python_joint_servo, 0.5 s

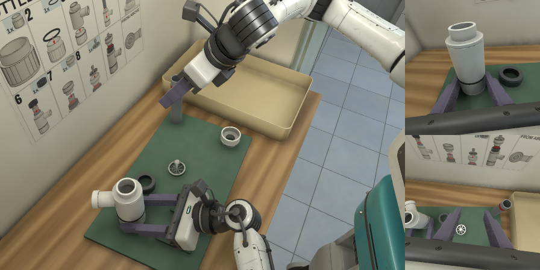R joints 96 46 -80 112 65 -97 -99, 545 -238 235, 52 -18 -83, -34 -94 0, 54. L joints 39 5 -72 88 -23 -72 -105, 593 -44 30, 90 -6 -42, -7 -100 0, 58. Torso joints 389. Base. Camera 423 278 711, 7 -65 -75, -98 -18 7
right.servo_j([1.670, 0.811, -1.402, 1.955, 1.137, -1.699, -1.723])
right.gripper.move(0.054)
left.servo_j([0.683, 0.096, -1.255, 1.534, -0.398, -1.260, -1.837])
left.gripper.move(0.058)
torso.move(0.389)
base.move(0.000, 0.000, 0.000)

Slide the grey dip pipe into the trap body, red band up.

right.servo_j([1.548, 1.146, -1.439, 2.100, 0.904, -1.482, -1.812])
left.servo_j([0.682, 0.096, -1.256, 1.534, -0.399, -1.259, -1.835])
left.gripper.move(0.048)
